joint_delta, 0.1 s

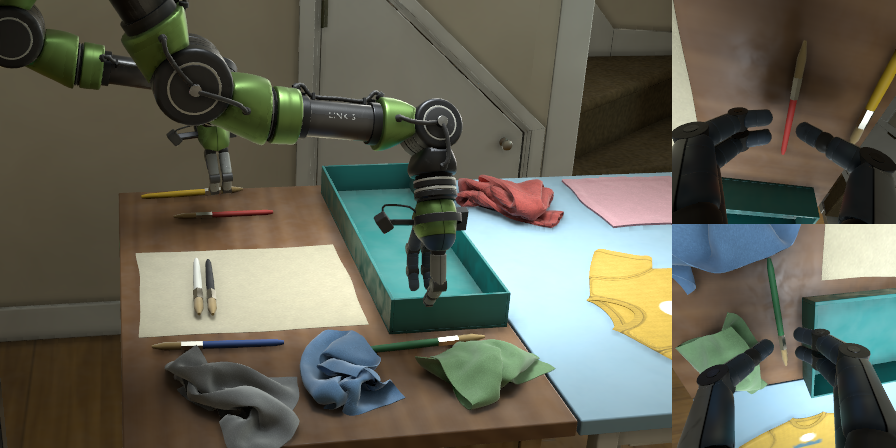R joints -4 23 60 -32 -85 -84, 595 -222 102, 0 15 -99, -2 99 15, 22, tips 0 -20 145, 12 19 146, -12 19 146. L joints 2 -19 99 -40 -83 -79, 334 299 62, 5 0 -100, -10 100 0, 23, tips 0 20 130, 12 -19 131, -12 -19 131. Torso joints 767. Base. Camera 193 -1543 788, 18 90 -39, 98 -18 4

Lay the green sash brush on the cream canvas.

R501502500503501497501t500501500i500500500m500499500 L528517477496522447499t500500500i500500500m500501500 B500500500
